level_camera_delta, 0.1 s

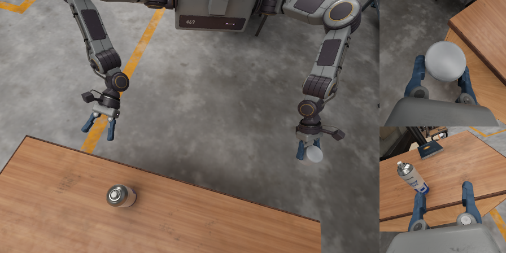R -247 575 216, -29 34 -89, -95 0 31, 72. L 491 615 179, 25 68 -69, -94 0 -35, 64. Base. Camera 742, 8 91 40, 100 -9 0

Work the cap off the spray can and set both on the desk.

R500500500500500500500 L499500500500500500491 B500500440
